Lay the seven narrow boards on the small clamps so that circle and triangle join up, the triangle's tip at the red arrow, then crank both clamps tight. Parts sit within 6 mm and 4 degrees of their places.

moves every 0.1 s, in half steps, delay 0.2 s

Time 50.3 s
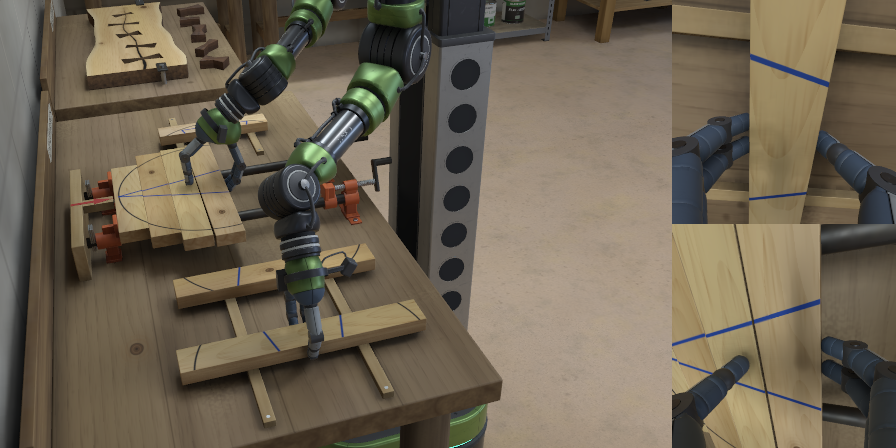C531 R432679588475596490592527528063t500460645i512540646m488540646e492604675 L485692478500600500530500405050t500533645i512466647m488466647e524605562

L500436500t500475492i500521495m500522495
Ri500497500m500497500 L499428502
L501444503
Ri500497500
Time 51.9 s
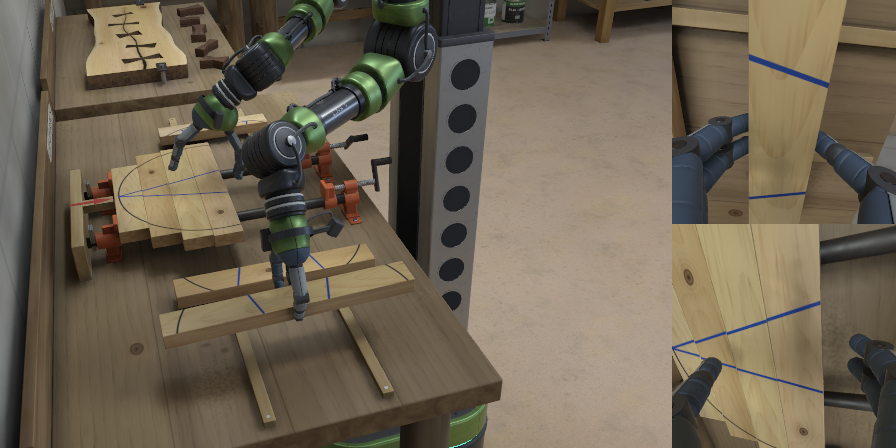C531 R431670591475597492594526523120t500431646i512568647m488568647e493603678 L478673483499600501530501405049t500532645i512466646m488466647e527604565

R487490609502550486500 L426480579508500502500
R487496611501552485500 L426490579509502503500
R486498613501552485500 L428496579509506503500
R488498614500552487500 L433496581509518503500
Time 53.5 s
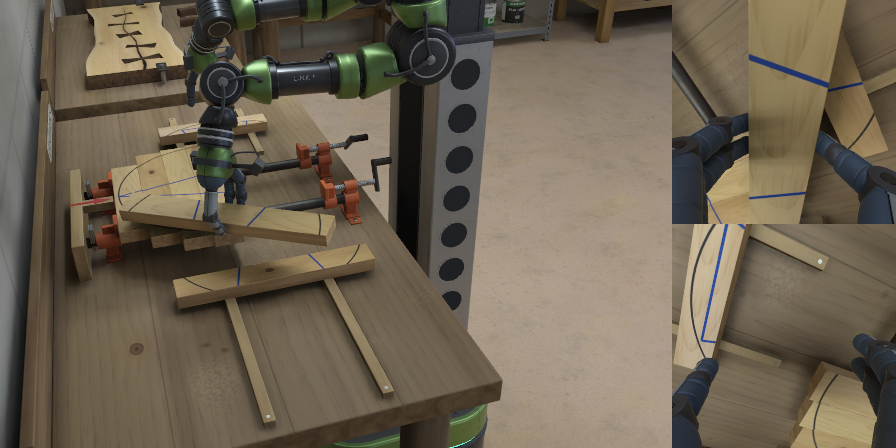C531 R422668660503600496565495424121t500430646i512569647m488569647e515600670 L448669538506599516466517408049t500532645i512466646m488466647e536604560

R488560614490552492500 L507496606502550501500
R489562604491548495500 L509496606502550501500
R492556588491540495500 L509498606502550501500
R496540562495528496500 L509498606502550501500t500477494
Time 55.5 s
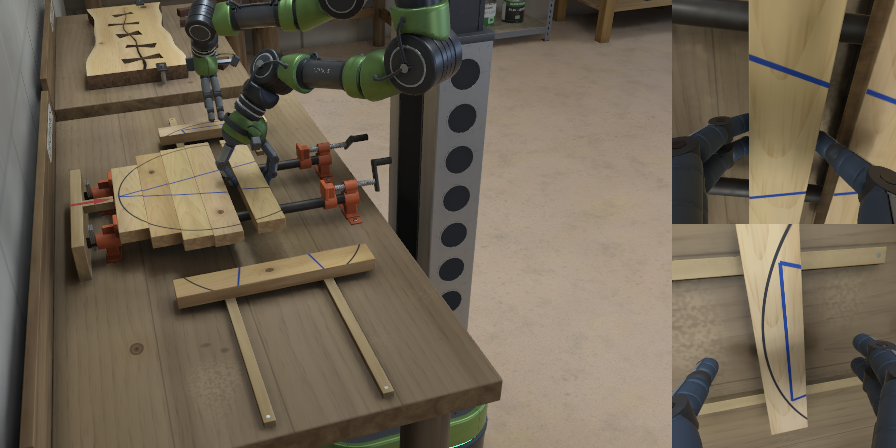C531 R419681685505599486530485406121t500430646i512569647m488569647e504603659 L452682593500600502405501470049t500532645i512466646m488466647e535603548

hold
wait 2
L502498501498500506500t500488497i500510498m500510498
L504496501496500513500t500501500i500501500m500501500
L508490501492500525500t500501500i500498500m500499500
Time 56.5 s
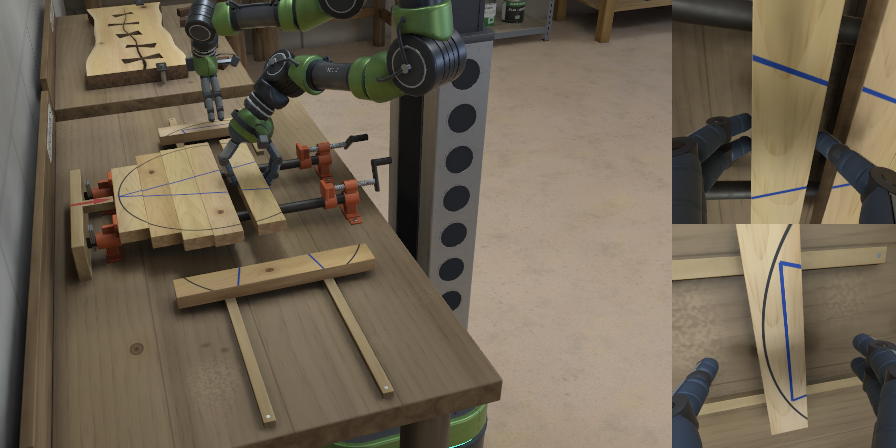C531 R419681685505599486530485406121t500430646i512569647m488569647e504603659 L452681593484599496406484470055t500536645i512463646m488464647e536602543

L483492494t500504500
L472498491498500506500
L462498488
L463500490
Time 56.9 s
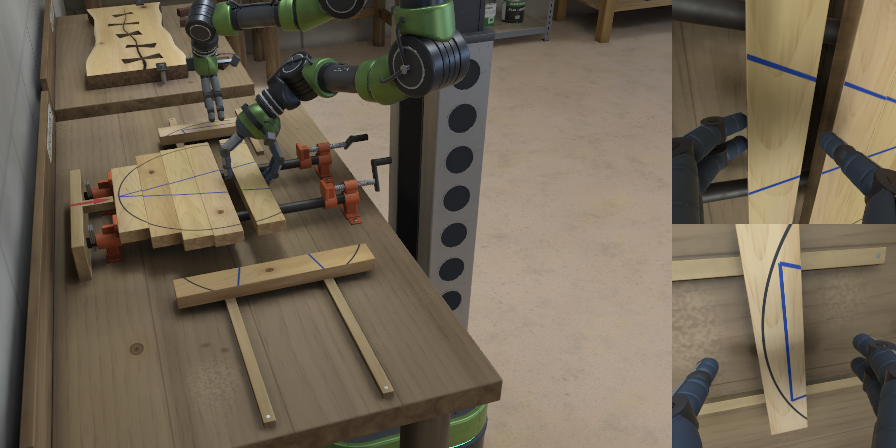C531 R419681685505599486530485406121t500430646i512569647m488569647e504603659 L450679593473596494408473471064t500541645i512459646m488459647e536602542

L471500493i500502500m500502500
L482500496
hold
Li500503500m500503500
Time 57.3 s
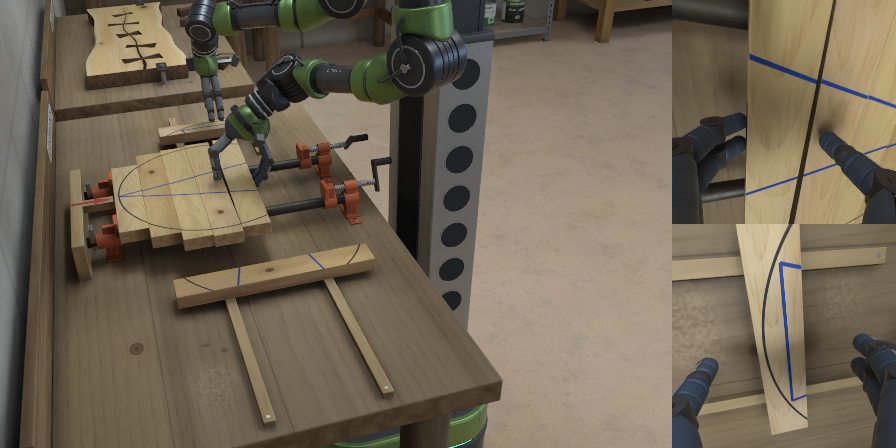C531 R419681685505599486530485406121t500430646i512569647m488569647e504603659 L445679592473596493408473471064t500541645i512459646m488459647e535603544

hold
hold
L501484498t500509500i500493500m500493500
L501466496t500517500i500482500m500482500
L504444489500494500500t500522501i500470499m500470499
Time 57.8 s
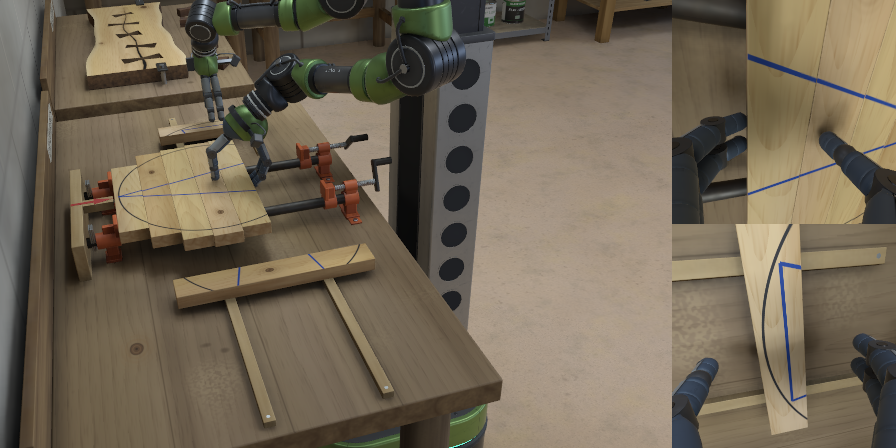C531 R419681685505599486530485406121t500430646i512569647m488569647e504603659 L445679592473596493408472471066t500542645i512459647m488459647e535603545

L509432478501486498500t500522500i500476499m500479499
L515440461501472496500i500486499m500486499
L523460444502462494500i500496500m500496500
L527480431502454492500
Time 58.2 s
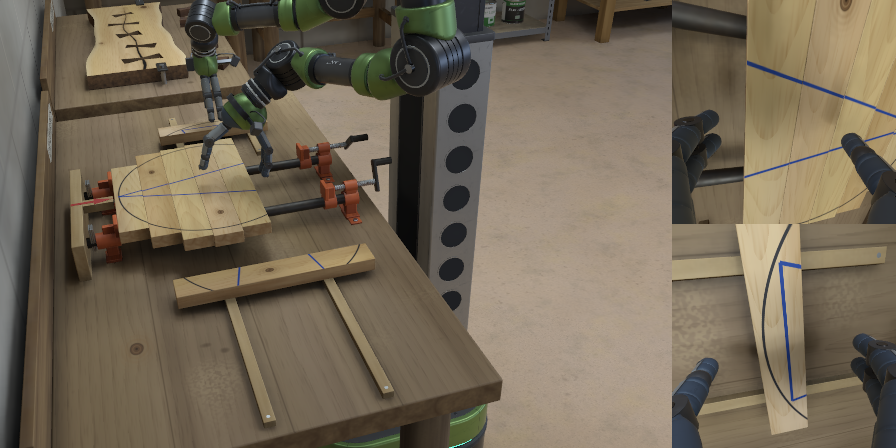C531 R419681685505599486530485406121t500430646i512569647m488569647e504603659 L445670589474596492410473465118t500567646i512431646m488433646e538602543

L529490425503450491500t500501500
L530496421505448491500i500501500
L530498421504446493500
L533500420504446493500
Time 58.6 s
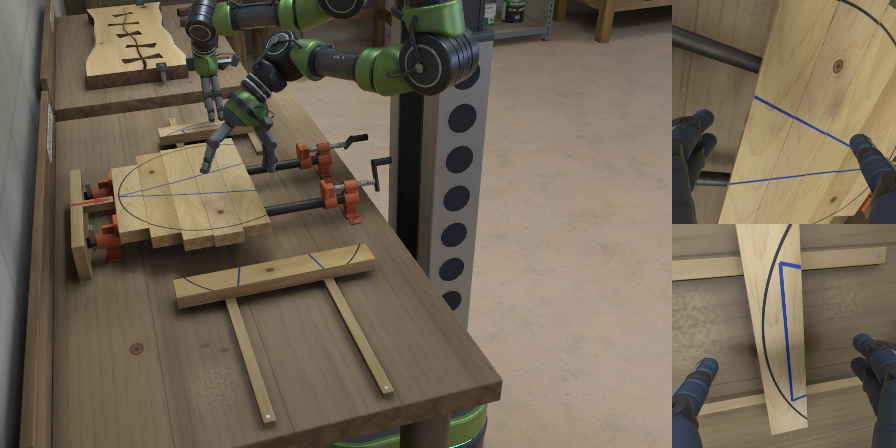C531 R419681685505599486530485406121t500430646i512569647m488569647e504603659 L449667578481598489421478443122t500570645i512430647m488431647e541601542

L531498420504446493500
L531498420506446494500
L531498420506446494500
L533500420506446494500
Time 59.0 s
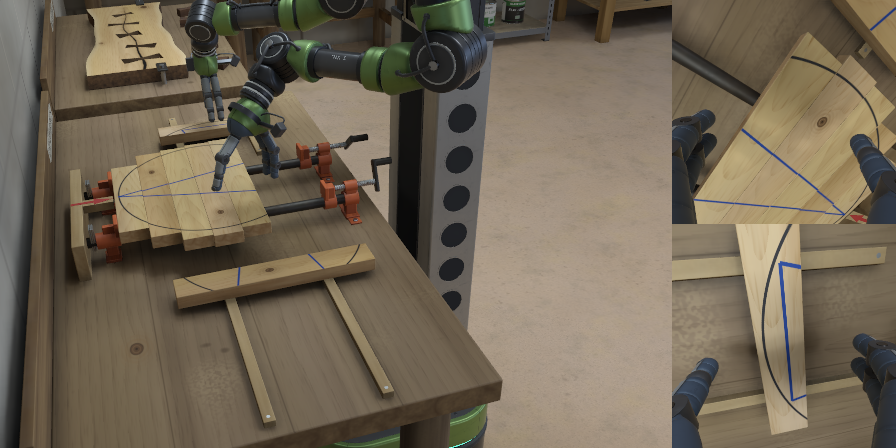C531 R419681685505599486530485406121t500430646i512569647m488569647e504603659 L454667565488599487440483422122t500570645i512431647m488431647e545601544

L531500420506446494500
L531500420508446496500
L531500420508446496500
L531500420508448496500
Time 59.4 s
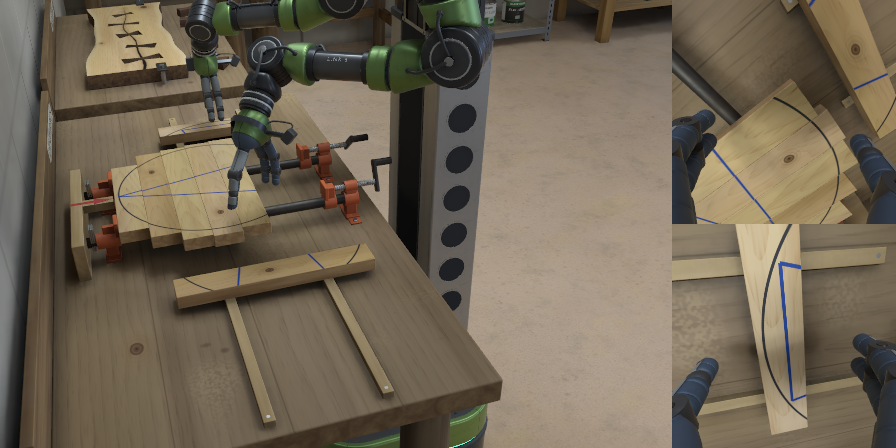C531 R419681685505599486530485406121t500430646i512569647m488569647e504603659 L459667552495599489465488407122t500570645i512431647m488431647e549600549

L531504420507448498500
L531520418507448498500
L533538418509446499500
L533562418509446499500
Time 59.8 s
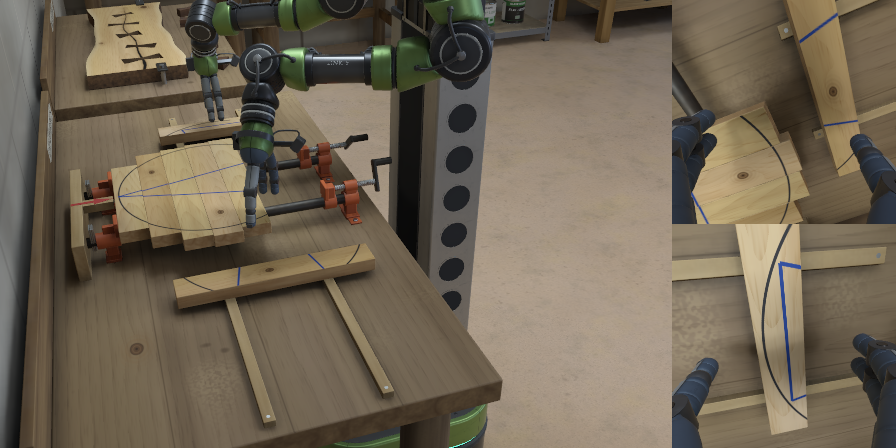C531 R419681685505599486530485406121t500430646i512569647m488569647e504603659 L464668540499600493492493401122t500570645i512431647m488431647e551600556

L530576421508448501500
L527574431506456500500
L522560446504464501500
L516540465
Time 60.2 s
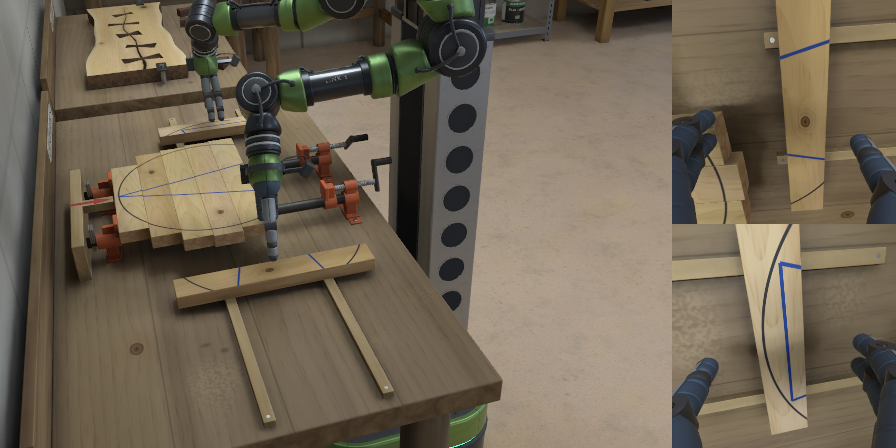C531 R419681685505599486530485406121t500430646i512569647m488569647e504603659 L468678528500600499520499402123t500570645i512431646m488428646e546601563

L508520482500488500500
hold
L503502499
hold
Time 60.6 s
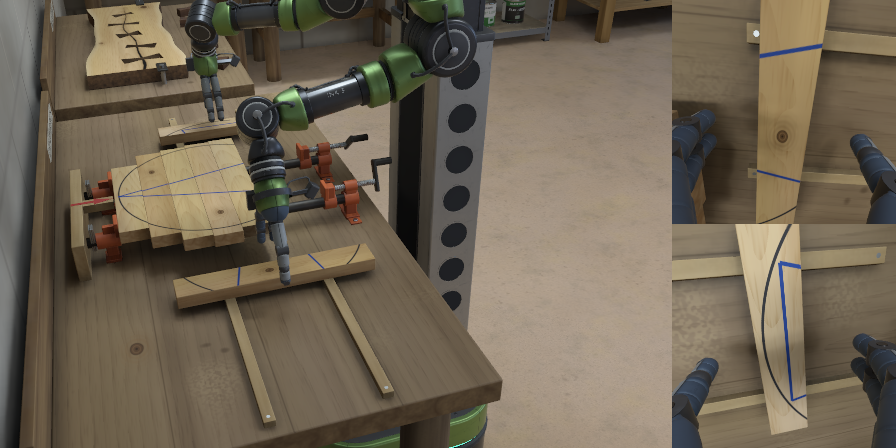C531 R419681685505599486530485406121t500430646i512569647m488569647e504603659 L470683523500600500530500404122t500570645i512431646m488431647e543602565

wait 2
L502508501t500492500i500509500m500508500
L502518501t500488500i500512500m500512500
L502532501t500488500i500512500m500511500
L504540501t500489500i500512500m500511500
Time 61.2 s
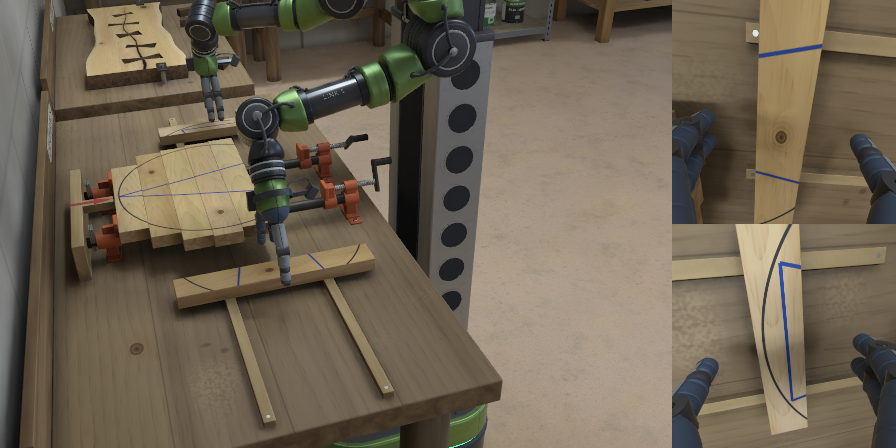C531 R419681685505599486530485406121t500430646i512569647m488569647e504603659 L470684523501600500530499405114t500566646i512436647m488435647e543602565

L504540501t500489500i500512500m500511500
L502534501t500489500i500512500m500511500
L500522500t500489500i500512500m500511500
L500512500t500489500i500512500m500511500
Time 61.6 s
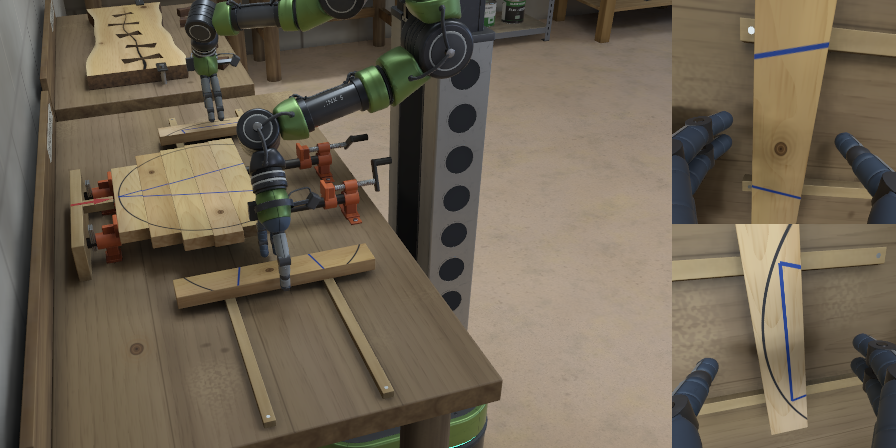C531 R419681685505599486530485406121t500430646i512569647m488569647e504603659 L471691523501600500530499405082t500550646i512452647m488450647e541602564

Lt500489500i500512500m500512500
Lt500488500i500511500m500512500
Lt500494500i500505500m500510500
L502500501t500495500i500499500m500505500
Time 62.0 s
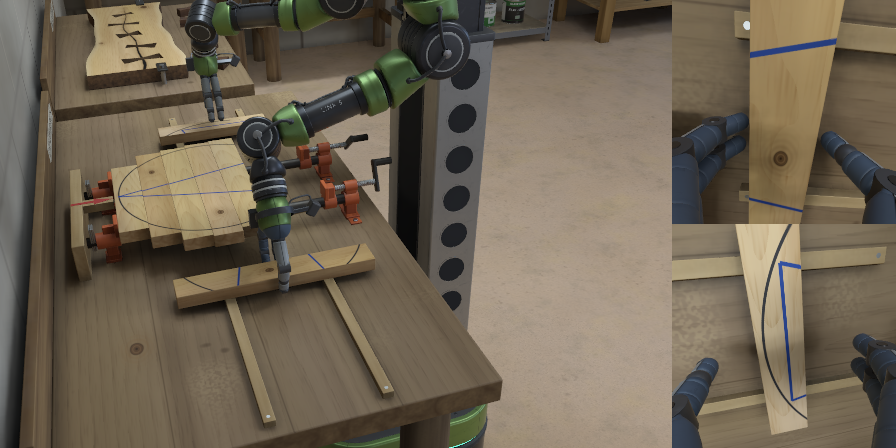C531 R419681685505599486530485406121t500430646i512569647m488569647e504603659 L470692523501600500530499405059t500539646i512464647m488461647e541603564

Lt500495499i500503499m500503499
L502496501t500485497i500511498m500509498
L502478501t500476493i500518496m500517496
L502456501t500474491i500520495m500520495
L500436500t500475492i500521495m500521495
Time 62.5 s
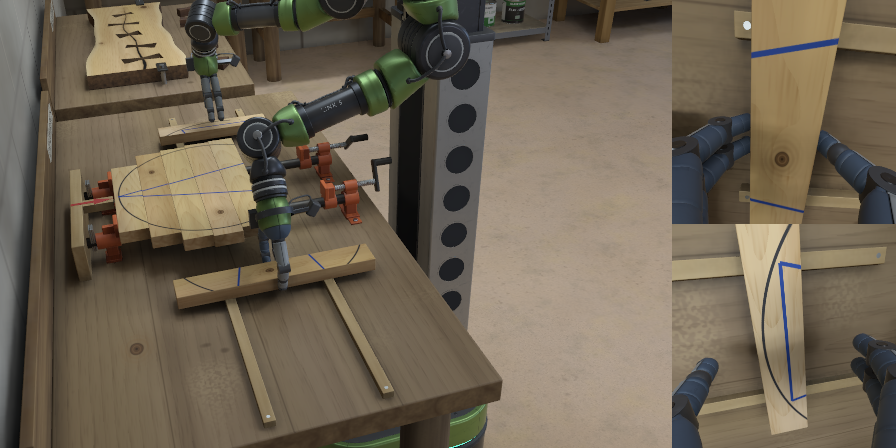C531 R419681685505599486530485406121t500430646i512569647m488569647e504603659 L471692523501600500530500405050t500534646i512466646m488466647e541603564

L502430501
L502446501t500477493
hold
L502484501
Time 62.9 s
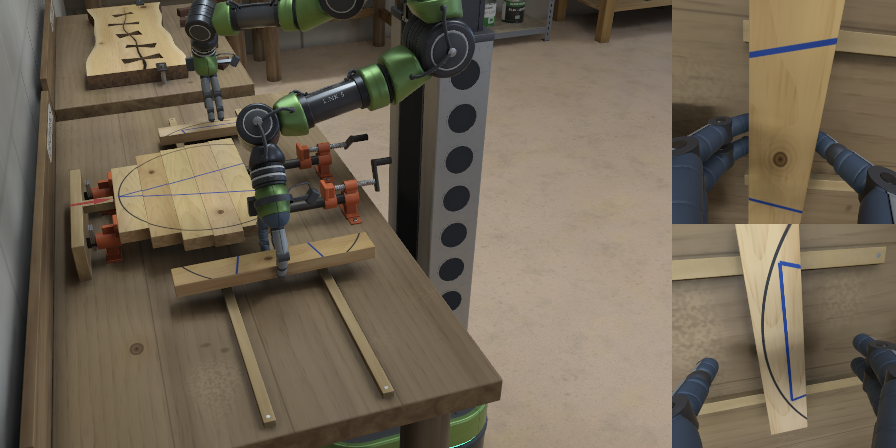C531 R419681685505599486530485406121t500430646i512569647m488569647e504603659 L470684523500600500530500405049t500532645i512466646m488466647e544602565

hold
hold
hold
L501486504501496503500
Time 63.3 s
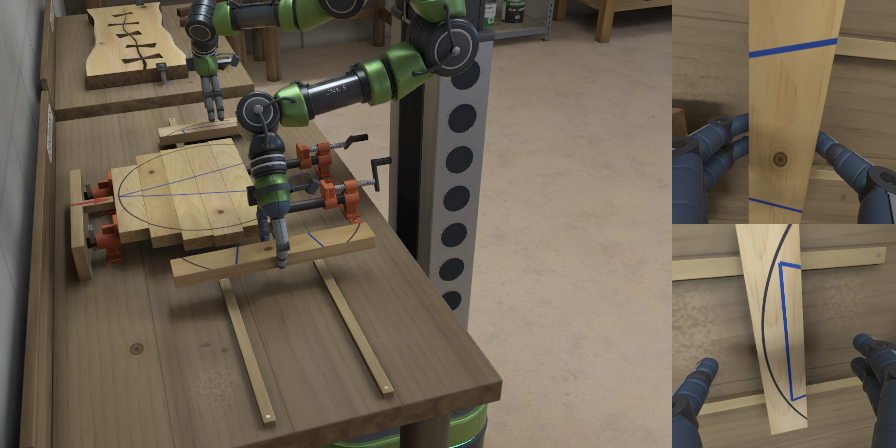C531 R419681685505599486530485406121t500430646i512569647m488569647e504603659 L471681524501600500530500405049t500532645i512466646m488466647e544602565

L500470513501492503500
L499450529505482504500
L499438548509472503500
L498438563515462507500
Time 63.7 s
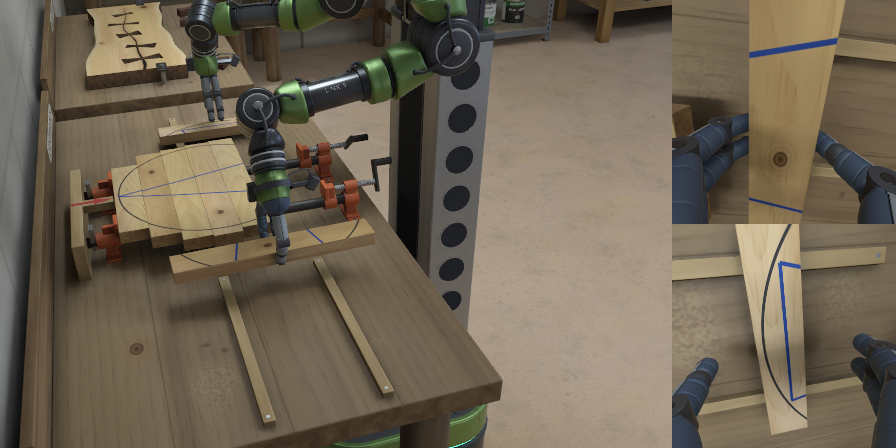C531 R419681685505599486530485406121t500430646i512569647m488569647e504603659 L470678525499600500533501406049t500532645i512466646m488466647e545601565

L499446573518456508500
L500464578520452511500t500478493i500520495m500520495
L499478580519450513500
L499490580518450514500
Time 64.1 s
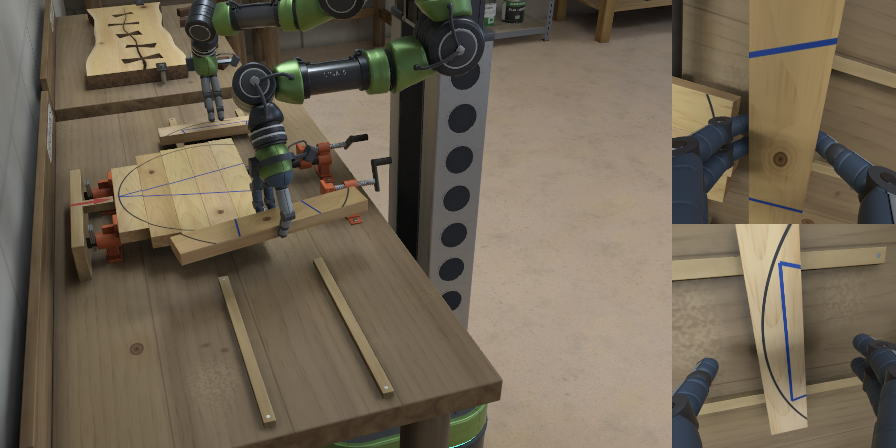C531 R419681685505599486530485406121t500430646i512569647m488569647e504603659 L470669536494600508553510416049t500532645i512466646m488466647e548601563

L498496582518450514500
L500498582518450516500
L500498582518450516500
L500498582515450518500
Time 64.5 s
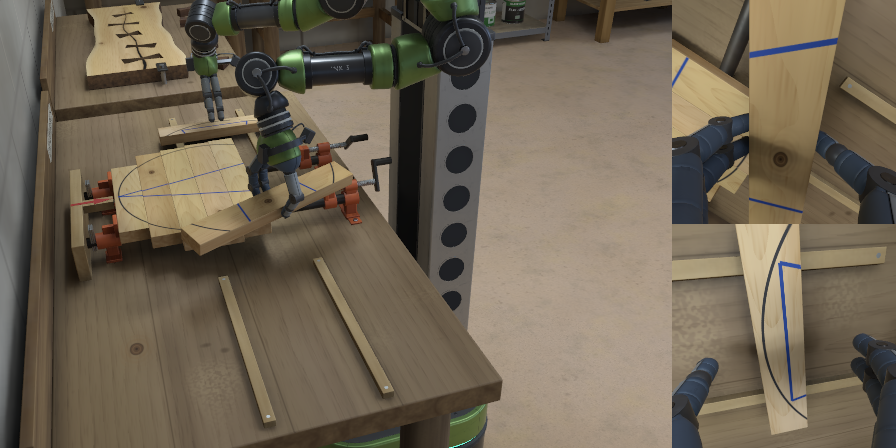C531 R419681685505599486530485406121t500430646i512569647m488569647e504603659 L469668548483598514572522434049t500532645i512466646m488466647e551600561

L500498582511450516500
L500498582508450513500
L498498582506450508500
L498498582503450503500
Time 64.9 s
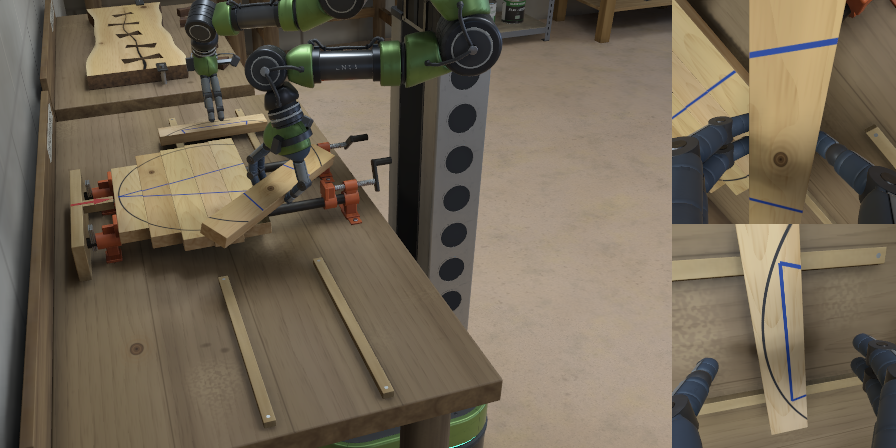C531 R419681685505599486530485406121t500430646i512569647m488569647e504603659 L468668561471595514584532457049t500532645i512466646m488466647e555599556

L498498583504450501500
L498498583502452501500
L499498586502452501500
L500498584500452500500
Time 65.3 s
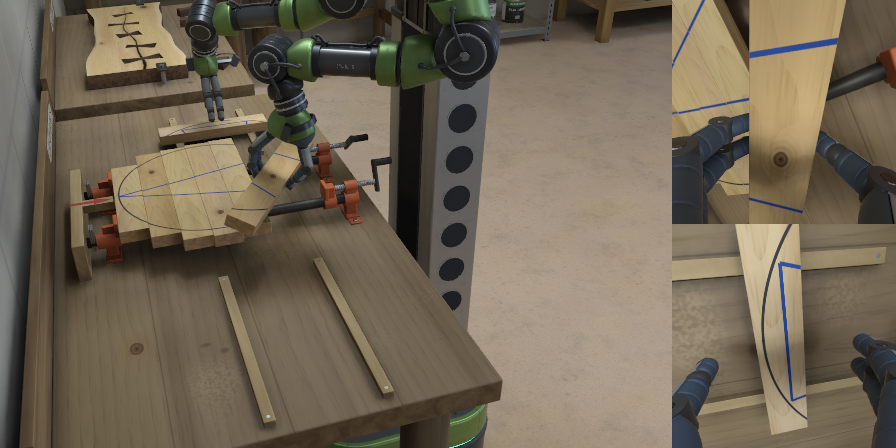C531 R419681685505599486530485406121t500430646i512569647m488569647e504603659 L467668574466594506592534481049t500532645i512466646m488466647e552599548

L500498584500450500500
L498498583502450501500
L498500583503450499500
L497508575504456489500
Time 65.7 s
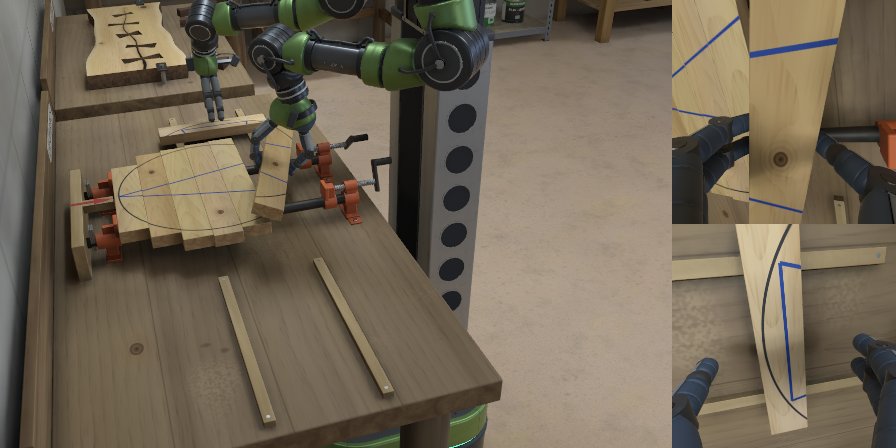C531 R419681685505599486530485406121t500430646i512569647m488569647e504603659 L467669587465594496594535506049t500532645i512466646m488466647e544601545

L496522562506464477500t500476493i500521495m500521495
L495542540509476465500
L495558522512486458500
L496562507514494458500
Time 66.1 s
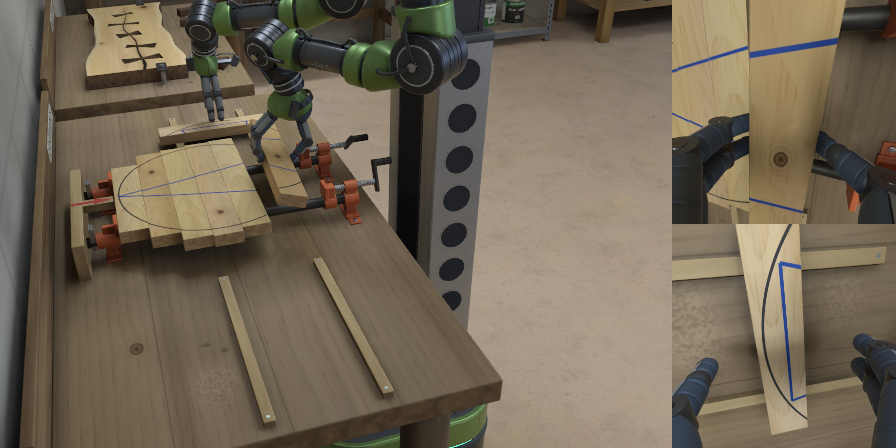C531 R419681685505599486530485406121t500430646i512569647m488569647e504603659 L466672597476597492593526526049t500532645i512466646m488466647e535603549

L497554501512498462500
L498538499509500473500
L500522500506500483500
hold
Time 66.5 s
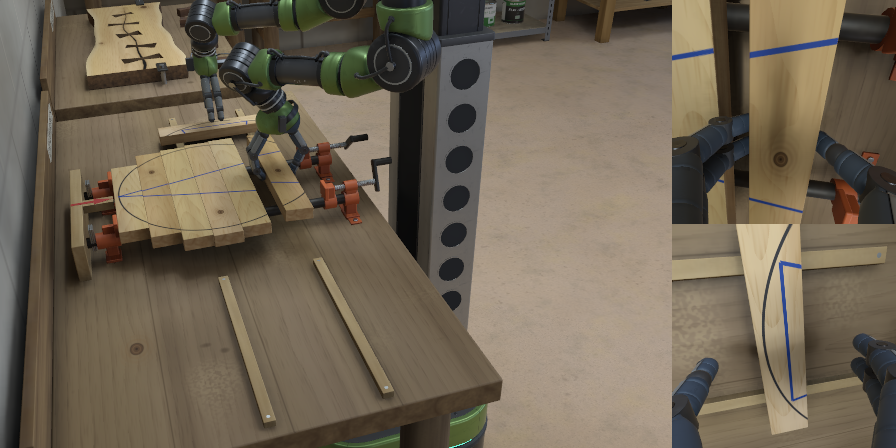C531 R419681685505599486530485406121t500430646i512569647m488569647e504603659 L466681598497600498595504530049t500532645i512466646m488466647e526605556

Lt500477494
hold
hold
hold
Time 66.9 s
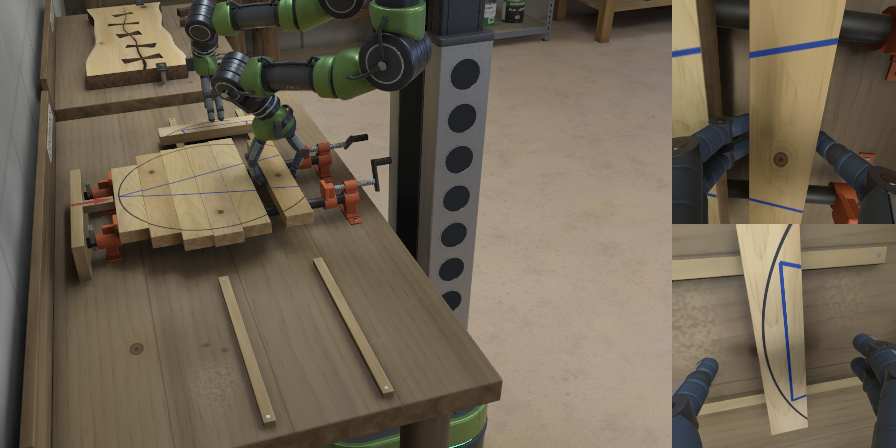C531 R419681685505599486530485406121t500430646i512569647m488569647e504603659 L466682598500600499595500530049t500533645i512466646m488467646e524605557

R503510499t500507500i500491500m500492500 L503498499498500506500t500488497i500510498m500510498
R503522499499502502500t500511500i500488500m500488500 L504494499496500513500t500499500i500500501m500499500
R504542499t500511500i500488500m500488500 L508488501492500525500t500501500i500498500m500498500
R504554499t500510500i500489500m500489500 L510484501490500537500t500503500i500497500m500497500
R505556497t500510499i500488500m500488500 L508482501489500539500t500504500i500497499m500497500
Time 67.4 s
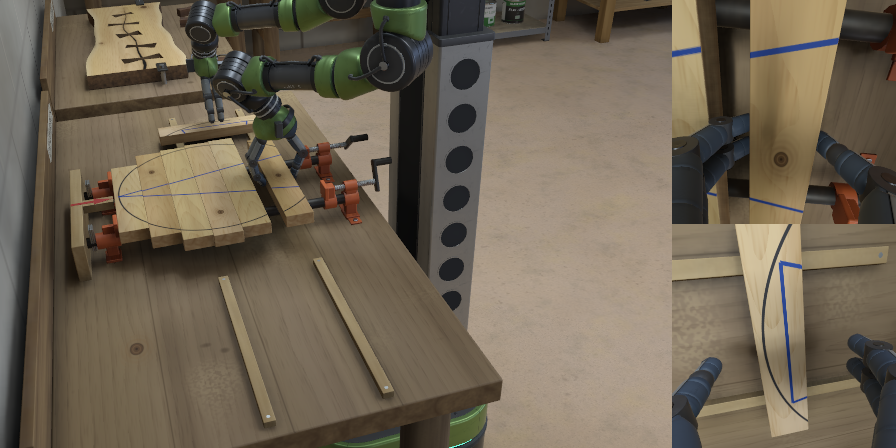C531 R419683685505599485530485406105t500438646i512560647m488560647e503603659 L466682598496600498595504530051t500534645i512465647m488465647e526605555

R504546499t500510500i500488500m500488500 L504484499491500535500t500506500i500496500m500496500
R503530499t500511500i500488500m500488500 L491488497493500523500i500496500
Rt500512500i500488500m500488500 L477492493496500513500i500498500m500498500
Rt500511500i500488500m500488500 L464496488
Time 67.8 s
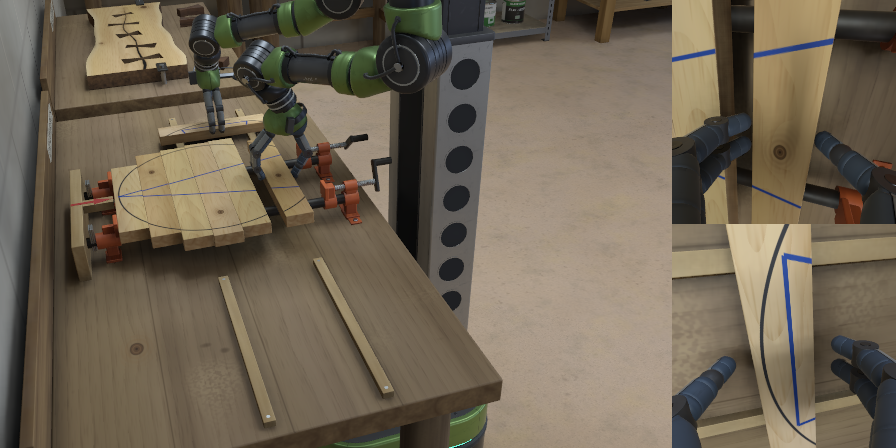C531 R420691685504599485529484406080t500450646i512547647m488547647e501604660 L466680598478597492593524529060t500538645i512461646m488462647e533604550

Rt500511500i500488500m500488500 L456498486
Rt500510500i500495500m500495500 L460500487
Rt500505500i500500499m500500499 L470500490t500498501
Rt500504499i500497499m500497499 L481500494
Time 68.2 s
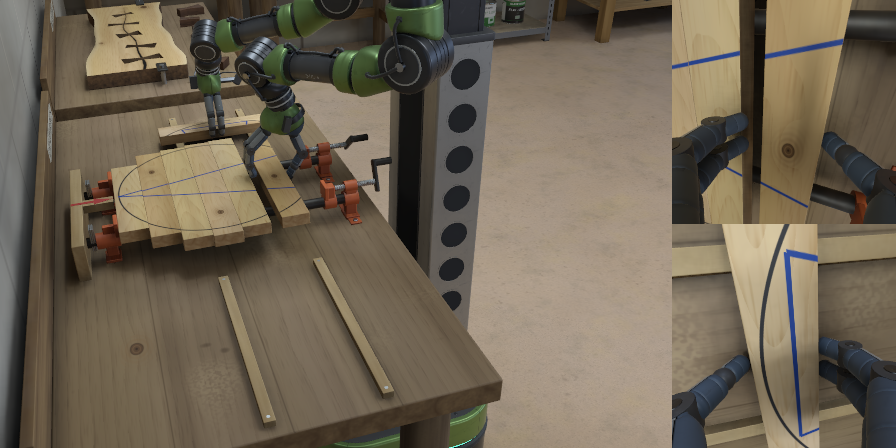C531 R420692685504599485529485406054t500463646i512534647m488534647e501604660 L461679596474596491592527529065t500542645i512460646m488460647e531604552

R502496501t500513497i500488498m500488498 Lt500497501
R500478500t500522494i500480496m500480496 Lt500497500
R500456500t500525492i500478495m500478495 Lt500497500
R500436500t500526492
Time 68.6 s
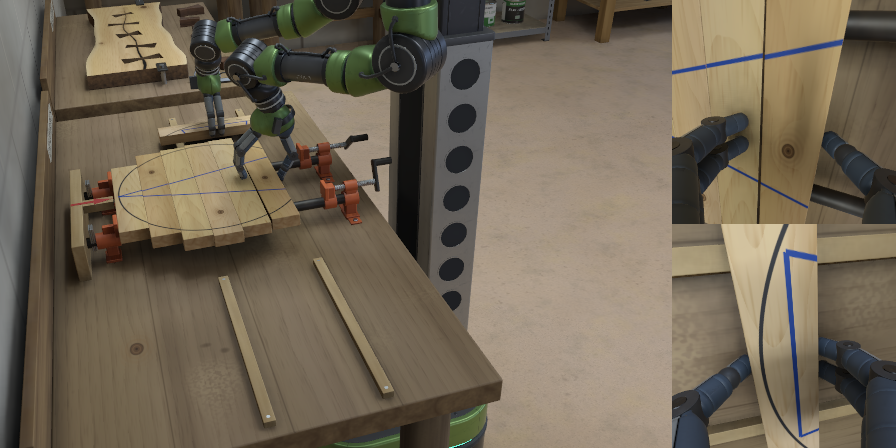C531 R420692685504599485529485406051t500465645i512533646m488533646e501604660 L458679595474596491592527529064t500542646i512460646m488460647e529604553

R503430499 Lt500497500
R503446499
R503468499t500525493
Lt500496499
